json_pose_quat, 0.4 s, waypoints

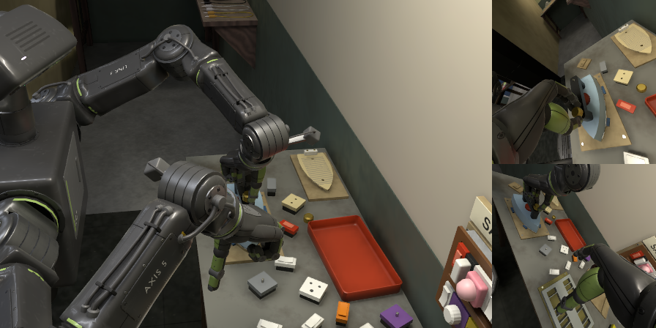R 378 -274 212, 0 0 -100, 82 57 0, 96, tips 15 -12 123, 23 106 124, 6 106 125, -10 40 66, -21 39 60. L 437 16 127, 0 0 -100, 20 -98 0, 15, tips 15 -31 124, 24 -61 125, 6 -62 125, -10 -42 56, -22 -42 51. Base. Camera 271 -856 782, 15 82 -55, 99 -16 3
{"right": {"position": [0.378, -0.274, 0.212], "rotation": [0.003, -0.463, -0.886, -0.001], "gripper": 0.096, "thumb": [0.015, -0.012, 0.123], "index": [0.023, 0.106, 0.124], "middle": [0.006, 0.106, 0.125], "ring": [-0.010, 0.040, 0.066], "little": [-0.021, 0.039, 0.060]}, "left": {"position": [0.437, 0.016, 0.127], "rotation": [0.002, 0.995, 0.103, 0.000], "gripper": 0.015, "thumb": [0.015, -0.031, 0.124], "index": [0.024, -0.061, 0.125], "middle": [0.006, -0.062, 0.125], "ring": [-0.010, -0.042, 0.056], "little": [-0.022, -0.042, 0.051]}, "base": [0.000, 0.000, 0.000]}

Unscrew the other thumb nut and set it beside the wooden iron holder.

{"right": {"position": [0.377, -0.274, 0.212], "rotation": [0.002, -0.460, -0.888, -0.002], "middle": [0.005, 0.106, 0.125], "ring": [-0.010, 0.040, 0.067]}, "left": {"position": [0.436, 0.017, 0.127], "rotation": [0.003, 0.954, 0.299, -0.004], "gripper": 0.002, "thumb": [0.017, -0.045, 0.120], "index": [0.023, -0.053, 0.123], "middle": [0.006, -0.055, 0.122], "ring": [-0.010, -0.041, 0.057], "little": [-0.021, -0.042, 0.051]}}
